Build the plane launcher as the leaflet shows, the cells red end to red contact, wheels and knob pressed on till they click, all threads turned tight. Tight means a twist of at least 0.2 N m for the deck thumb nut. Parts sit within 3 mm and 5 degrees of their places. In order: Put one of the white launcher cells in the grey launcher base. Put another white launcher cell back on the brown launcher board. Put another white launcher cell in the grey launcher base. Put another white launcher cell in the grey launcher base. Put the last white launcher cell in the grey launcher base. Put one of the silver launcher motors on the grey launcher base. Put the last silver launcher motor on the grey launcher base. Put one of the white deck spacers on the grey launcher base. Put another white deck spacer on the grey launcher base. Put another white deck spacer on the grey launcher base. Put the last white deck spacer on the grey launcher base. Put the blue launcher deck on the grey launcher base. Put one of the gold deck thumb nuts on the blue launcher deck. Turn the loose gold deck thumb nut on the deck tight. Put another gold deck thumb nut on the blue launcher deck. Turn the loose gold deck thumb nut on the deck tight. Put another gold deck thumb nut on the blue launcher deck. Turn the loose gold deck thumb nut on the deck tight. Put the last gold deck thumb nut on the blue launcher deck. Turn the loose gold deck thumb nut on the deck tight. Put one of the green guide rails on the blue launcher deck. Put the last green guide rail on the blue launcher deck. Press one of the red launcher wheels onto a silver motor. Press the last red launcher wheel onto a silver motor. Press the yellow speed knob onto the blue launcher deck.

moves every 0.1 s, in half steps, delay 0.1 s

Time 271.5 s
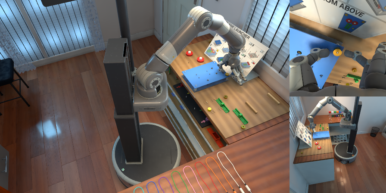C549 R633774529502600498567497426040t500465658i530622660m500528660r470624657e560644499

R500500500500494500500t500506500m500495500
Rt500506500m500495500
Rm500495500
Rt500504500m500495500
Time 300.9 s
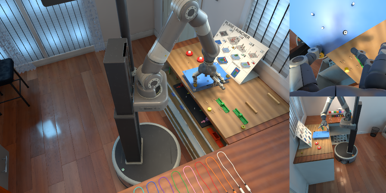C549 R588770506502600498595497468091t500438676i530625657m500553678r470625657e536619481

R504500471t500510500
R487500464t500507500
R470500462t500503500
R460502469
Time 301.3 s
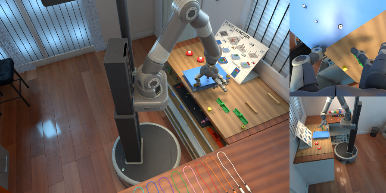C549 R589769501503600499594497467077t500452676i530625657m500553678r470625657e536619479

R455504481t500493500
R455502494t500489501
R461502510t500484501
R473502523t500482501
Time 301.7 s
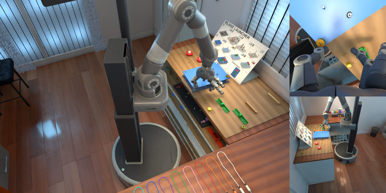C549 R581769497503600499595497468073t500456675i530625657m500553678r470625657e532616477

R484500537t500484500
R490500538
R494500521t500498500
R497500505t500504500
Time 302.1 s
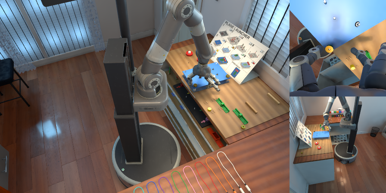C549 R578770504503600498595497468090t500439676i530625657m500553678r470625657e530616480

Rt500506500
hold
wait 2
R502500499
hold
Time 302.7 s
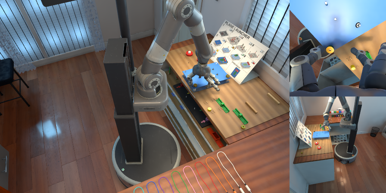C549 R577770504503600499595497468085t500445676i530625657m500553678r470625657e530616480

hold
hold
R510502497
R520502496
R528500505
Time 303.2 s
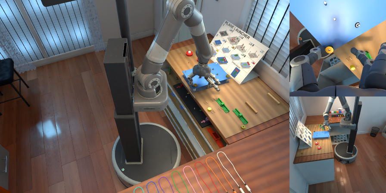C549 R579770504503600499595497468085t500445676i530625657m500553678r470625657e531617480

R534498515
R541500515t500506500
R542500503t500509500
R532500488t500511500
